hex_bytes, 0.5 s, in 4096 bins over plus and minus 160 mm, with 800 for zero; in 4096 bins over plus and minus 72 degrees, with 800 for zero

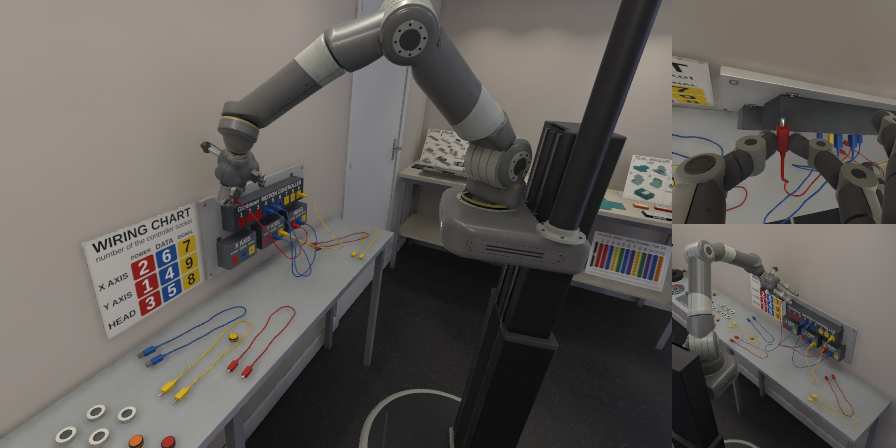R -273 360 957, -24 82 51, 44 -38 82, 8, tips 0 -18 176, 30 95 176, 0 13 178, -30 95 176. Base. Camera 1523, 2 41 91, 100 -6 0

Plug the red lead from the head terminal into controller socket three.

89A7F3885800800800FFF800800800800800800800800800800800800800800800
